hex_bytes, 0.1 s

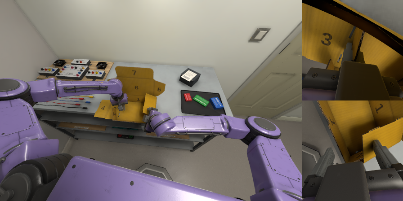R -23 536 278, -32 78 53, 30 -45 84, 94. L -192 608 393, 0 100 1, 99 0 15, 7. Base. Head 13 53. Camera 1475, 0 80 60, 100 0 0

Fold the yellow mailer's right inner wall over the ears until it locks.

80080080080080080000080680881D800800800EC7800800800800800
